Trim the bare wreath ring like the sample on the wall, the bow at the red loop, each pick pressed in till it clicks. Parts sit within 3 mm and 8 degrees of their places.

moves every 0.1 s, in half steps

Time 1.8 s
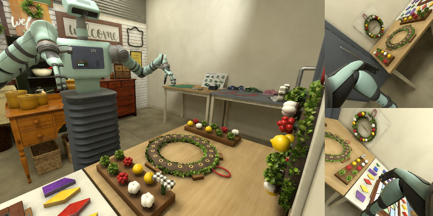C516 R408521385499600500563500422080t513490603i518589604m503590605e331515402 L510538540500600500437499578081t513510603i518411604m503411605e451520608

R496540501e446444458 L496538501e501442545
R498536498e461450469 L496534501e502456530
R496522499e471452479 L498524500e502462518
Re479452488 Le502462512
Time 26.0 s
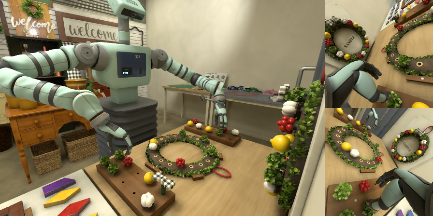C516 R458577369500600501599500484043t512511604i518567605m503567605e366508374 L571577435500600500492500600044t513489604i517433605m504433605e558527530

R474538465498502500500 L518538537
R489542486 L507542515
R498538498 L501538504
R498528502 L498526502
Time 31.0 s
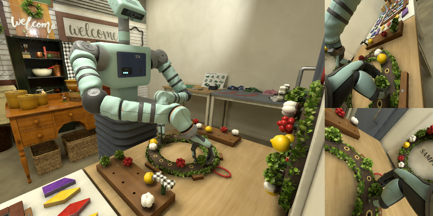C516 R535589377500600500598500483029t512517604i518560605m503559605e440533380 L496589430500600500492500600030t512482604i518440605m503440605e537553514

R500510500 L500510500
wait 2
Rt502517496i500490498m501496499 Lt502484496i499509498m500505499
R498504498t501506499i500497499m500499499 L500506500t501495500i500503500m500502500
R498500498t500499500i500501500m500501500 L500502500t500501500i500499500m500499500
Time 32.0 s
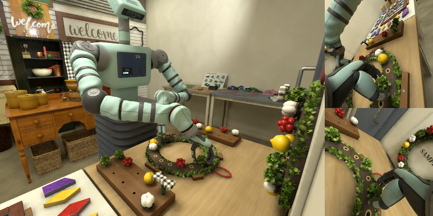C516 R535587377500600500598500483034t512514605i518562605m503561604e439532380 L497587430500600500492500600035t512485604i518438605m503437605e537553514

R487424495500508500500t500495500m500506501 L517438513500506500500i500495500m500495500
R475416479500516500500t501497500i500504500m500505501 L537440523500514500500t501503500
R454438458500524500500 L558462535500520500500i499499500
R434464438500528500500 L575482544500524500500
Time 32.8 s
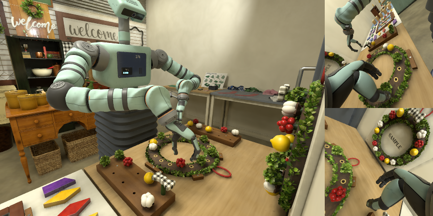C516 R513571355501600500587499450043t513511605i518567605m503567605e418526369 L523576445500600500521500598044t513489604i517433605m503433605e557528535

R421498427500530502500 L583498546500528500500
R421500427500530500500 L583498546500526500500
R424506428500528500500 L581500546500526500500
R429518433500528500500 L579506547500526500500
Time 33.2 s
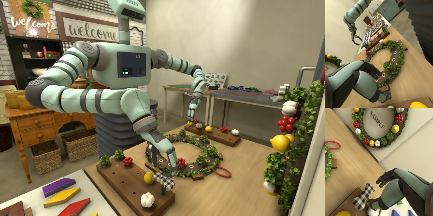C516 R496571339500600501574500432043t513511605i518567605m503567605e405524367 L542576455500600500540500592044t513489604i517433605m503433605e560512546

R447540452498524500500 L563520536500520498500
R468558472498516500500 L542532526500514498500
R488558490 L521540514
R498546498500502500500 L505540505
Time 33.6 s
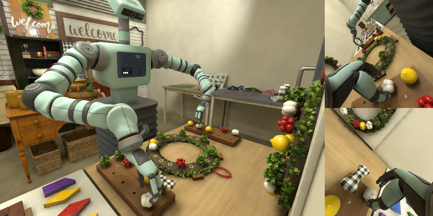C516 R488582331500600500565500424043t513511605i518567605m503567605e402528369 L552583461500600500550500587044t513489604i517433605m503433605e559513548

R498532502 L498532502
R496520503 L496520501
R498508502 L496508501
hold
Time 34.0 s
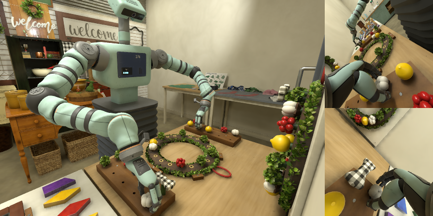C516 R488588331500600500564500423043t513511605i518567605m503567605e402530370 L552588461500600500550500587044t513489604i517433605m503433605e558516547

hold
L498498500
R498498500t500503500i500497500m500497500 Lt500497500i500503500m500502500
R498500500t500505500i500495500m500495500 L498500500t500494500i500505500m500505500
Rt500505500m500495500
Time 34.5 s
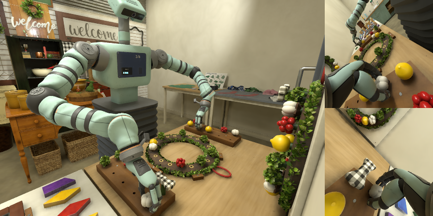C516 R488588331500600500564500423037t513514605i518564605m503564605e403530370 L552589461500600500550500587037t513486604i517436605m503436605e558516547

Rt500505500i500495500m500495500 L498500502t500495500i500505500m500505500
R498498500t500504500i500495500m500495500 Lt500496500i500505500m500504500
Rt500499500m500497500 Lt500501500i500499500m500504500
R498494502t500501500i499500500m500499500 L498494500i500499500m500504500
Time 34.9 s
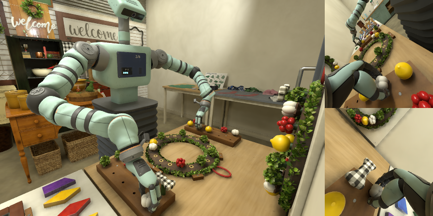C516 R488588331500600500564500423032t513515605i518560605m503560606e403530370 L552589461500600500550500587033t513485605i518438605m503440605e558516547

R498472502t501509498i499496499m501497499 L498472500t500496500i500503500m501500500
R498446502t501518496i499491498m501495498 L498450500t501488498i500508499m501502499
R503424505t502522494i500488497m500493497 L497442496t501487498i500508499
R509412514 L494442491t501486497i500509498m500504499
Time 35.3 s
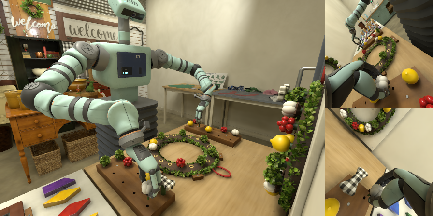C516 R489576332501600500564500423029t513518604i518559605m503560605e401526368 L552579461501600500550500587031t513483604i518439605m504440605e559511548

R530418537t501521495i500487497m500492498 L491448475t501486497
R549436557 L487458460t501485497i500510498m500505499
R562464571500500502500 L485472448
R570488579 L482484443
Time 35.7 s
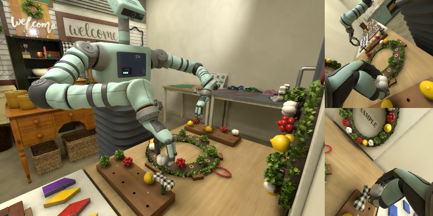C516 R500565345500600500564500423029t513518604i518559605m503560606e408524367 L549571451500600500550500587030t513482604i518439605m504440605e562510542

R571496583500500500500 L481492441
R569496584 L479498439
R569498584 L479502439
R568504580 L480508443t501483496i499512497m500505498
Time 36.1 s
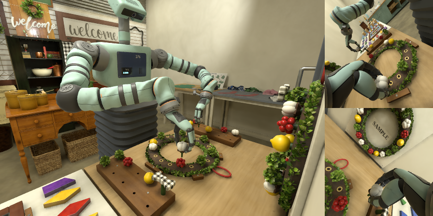C516 R516565363500600500564500423029t513518604i518559605m503560606e425528371 L545572437500600500550500587030t513482604i518439605m504440605e563514529

R560526571 L482520453t502481495i499513497m500506498
R549552559 L486530464t502479494i499514496m500507498
R531562539 L492532479
R512556518 L494526491
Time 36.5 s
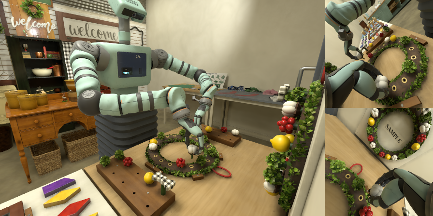C516 R526577374499600500564501423029t513518604i518559605m503560606e436533379 L543579430500600500550500587029t513482604i518440605m503441605e562520521

R499536506 L495516497
R496514501 L496506501
L498500500500500500500
hold
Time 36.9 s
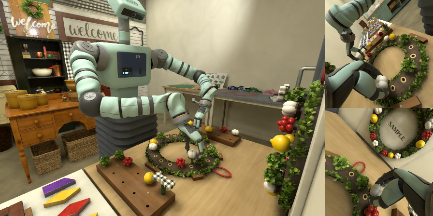C516 R526581374500600500564500423029t513518604i518559605m503560606e436535381 L543581430500600500550500587029t513482604i518440605m503441605e561522520

hold
hold
R498506500 L498506502
R498516502 L498516502
R498522502 L498522500
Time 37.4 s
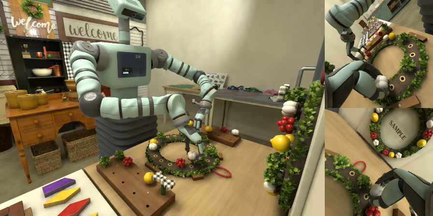C516 R526583374500600500564500423029t513518604i518559605m503560606e436536381 L543583430500600500550500587029t513482604i518440605m503441605e561523520

R498524500 L498524500
R498524500 L498524500
R496522501 L496522501
R496518501 L496518501
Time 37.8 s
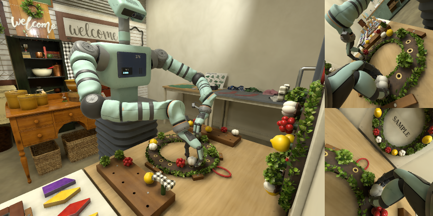C516 R526589374500600500564500423029t513518605i518559605m503560606e436538383 L543589430500600500550500587029t513482604i518440605m503441605e559526519

R498512500 L498512500
L498510500
L498508500
hold
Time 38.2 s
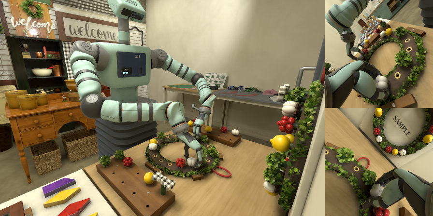C516 R526589375500600500564500423029t512518605i518559605m503560605e437538383 L543590430500600500550500587029t512483604i518440605m503441605e559527519

hold
Rt501511498i499494499m500496499 L498506500t501489498i500506499m500503499
R500502500t500501500i500500501m500500501 L498502500t500499500i500500501m500500501
R500500500t500499500i500501500m500501500 L498500500t500501500i500499500m500499500
R498498500t500499500i500502500m500502500 L498498500t500501500i500499500m500498500
R498482500t500499500i500502500m500502500 L498482500t500502500i500498500m500498500
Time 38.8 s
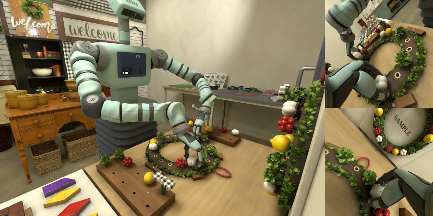C516 R526590374500600500564500423033t512515605i518560605m503561606e437538383 L543590430500600500550500587033t512485604i518438605m503440605e559527519

R498456500t500498500i500503500m500503500 L498456502t500502500i500497500m500497500
R482440502500494500500t500495500i500507500m500506500 L506442507t500506500i500494500m500494500
R455436501500486500500 L521440514500502500500t501504500i500496500
R429450501500476500500t501497500 L539450520500504500500
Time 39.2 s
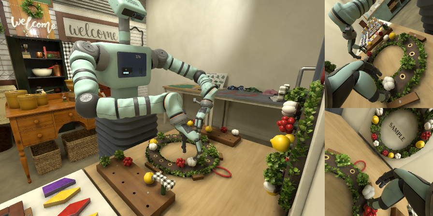C516 R522579375500600500568500427042t512511605i518566606m503567606e431536379 L546579431500600500550500586043t512489604i518433605m503434605e562520522

R406472499500470500500 L559470528500504500500m500498500
R394490502500466500500 L571486534500504500500
R392498502500464500500 L575494537500504500500
R390498503500464502500 L575498537502504500500
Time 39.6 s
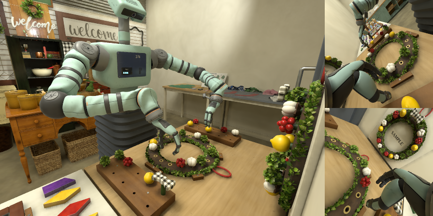C516 R500575374501600499584499446044t513510605i518568606m503568606e407533372 L561576439500600500553501585044t513489604i518433605m503432605e563517527

R390498503502464502500 L575498537502506500500
R390500503502464502500t500501500 L575500537500506500500
R390502503502464502500 L575504535500504498500t500499500
R402512502500468502500 L564514532500502498500
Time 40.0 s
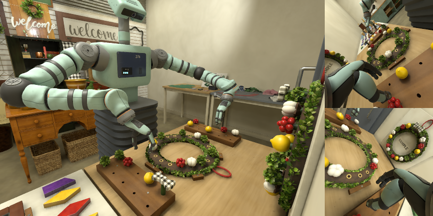C516 R477576375500600500595500470044t513511605i518568606m503568606e382521370 L578576447500600500557501582044t513489604i518433605m503432605e563516528

R423528502500476500500 L546526523
R451540500502484500500 L526536515502502500500
R478544501 L509540506
R494538501 L500536500
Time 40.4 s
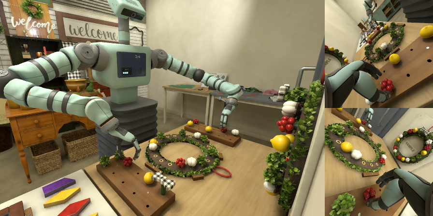C516 R466584375500600500599500483044t513511605i518568606m503568606e372518373 L584584450499600500558500582044t513489604i518433605m503432605e562521525

R500526500 L498526500
R498514500 L498514502500500498500
hold
R498500502
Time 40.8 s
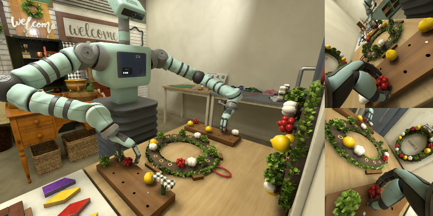C516 R466588375500600500598500483044t513511605i518568606m503568606e373520374 L584588450500600500558500582043t513489604i518433605m503432605e561523524

hold
L498498500
Rt500505500i500495500m501494500 Lt500495500i500505500m500505500
R498500502 L498500500
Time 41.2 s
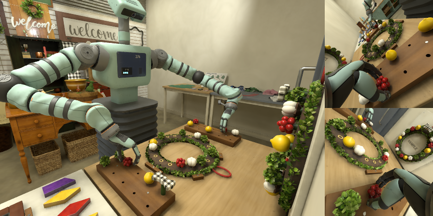C516 R466588375500600500598500483039t513513605i518565606m503565606e373521374 L584588450500600500558500582039t513487604i518435605m503435605e561523524

R498500502t500505500i500495500m500494500 Lt500495500i500505500m500505500
Rt500505500i500494500m500494500 L498498502t500496500i500505500m500505500
Rt500505500i500494500m500494500 Lt500496500i500505500m500505500
Rt500501500i500498500m500499500 Lt500501500i500501500m500505500
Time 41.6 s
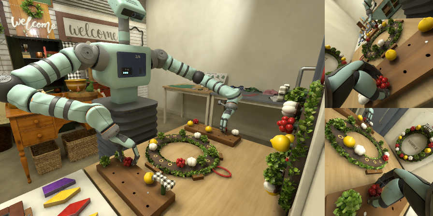C516 R466588375500600500598500483032t513516605i518561606m503560606e373521374 L584589450500600500558500582032t513484605i518440606m503440605e561523524

R498484500t500509498i499495498m500498498 L498484500t500496499i499503499m500501499
R498460500t501517496i499490497m500495498 L500460500t501487498i499508498m501503499
R504438509t501522494i499487496m500493497 L495438495t501481496i499511497m501504498
R511422524 L483424485
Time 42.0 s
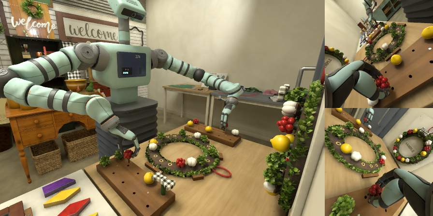C516 R466579376500600500598500483029t513518605i517560605m503560605e372516373 L584579449500600500558500582030t513483604i518441605m504440605e562519526

R522432546t502521494i500486497m500492498 L469432468t501481495i500512497m500506498
R538456572 L450456445t501479494i499514496m500507498
R547478586 L438476429
R550492592 L433490424
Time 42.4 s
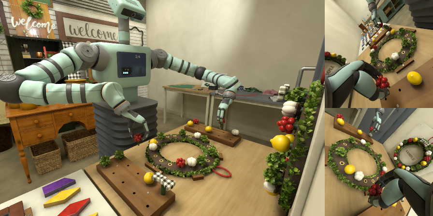C516 R475571392500600500598500482029t513518604i518560605m503559605e380521371 L573571436500600500558500582029t513482604i517441605m503440605e564516522

R551496596 L433496424
R549496596500500500500 L433498424
R546502594 L431502427
R546514593 L434514430
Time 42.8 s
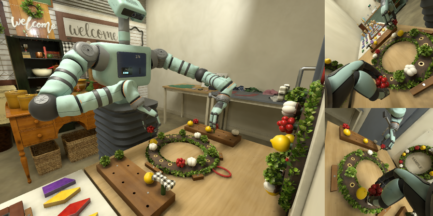C516 R486572413500600500598500482029t513518604i518560605m503559605e399537375 L558572419500600501558500582029t513482604i517441605m503440605e562518509

R538528576 L447528444
R522542546 L468540466
R509540523 L485538487
R502522508 L493520497
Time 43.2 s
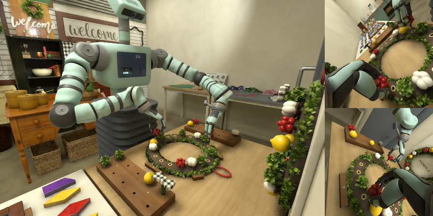C516 R491580422500600500598500482029t513518604i518560605m503559605e408546382 L552580412500600500558500582029t513482604i517441605m503440605e558524500

R498506502 L498504500
hold
L498498502
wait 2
R498506500 L498506500
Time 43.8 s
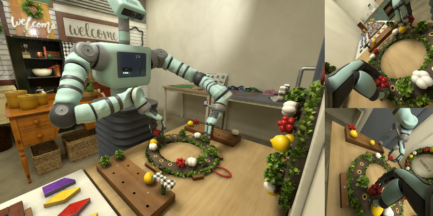C516 R491581422500600500598500482029t513518604i518560605m503559605e408547383 L552581412500600500558500582029t513482604i517441605m503440605e558524500

R498516498 L498516500
R498522500 L498522502
R498526500 L498524502
R498524500 L498524502
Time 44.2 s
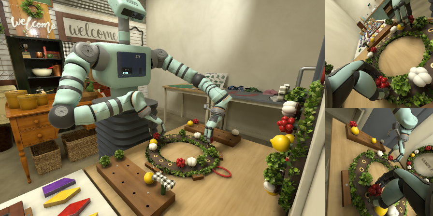C516 R491586422500600500598500482029t513518604i518560605m503559605e406548384 L552586412500600500558500582029t513482604i517441605m503440605e556527500

R498522500 L498522500
R498518500 L498518500
R498514502 L498512500
L498510502
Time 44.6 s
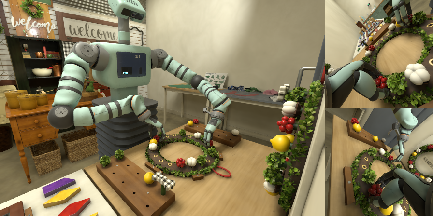C516 R491589422500600500598500483029t513518604i518560605m503559605e405549385 L552590412500600500558500582029t513483604i517441605m503440605e555529499

L500508500
hold
R500506500
Rt501516496i499490497m501495498 Lt501484497i500510498m500504499
R500502500t500506499i500497499m500498499 L500504500t500495500i500503500m500501500
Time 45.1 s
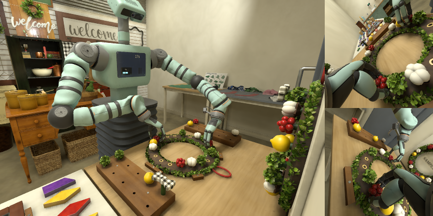C516 R491590422500600500598500482029t513517604i518560605m503559605e405549385 L552590412500600500558500582030t513483604i518441605m503441604e555529498

R500500500t500499500i500501500m500501500 L500500500t500501500i500499500m500499500
R500498500t500499500i500501500m500501500 L500498502t500501500
R500492500t500499500i500502500m500502500 L498492502t500501500i500498500m500498500
R498468500t500499500i500503500m500503500 L498470502t500502500i500498500m500497500
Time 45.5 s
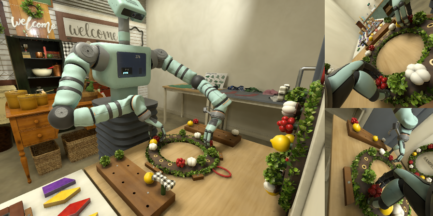C516 R491588422500600500598500482034t513515604i518562605m503561605e405549385 L552589412500600500558500582034t513486604i518439605m503439605e555529499

R496446499t500496500i500505500m500507500 L497448507500498500500t500505500i500494500m500494500
R483440489500498500500t500495500i500505500 L494436530500494500500
R468444472t500497500 L489438555500488500500t500502500
R450462455500496500500 L482460581500482500500i500498500
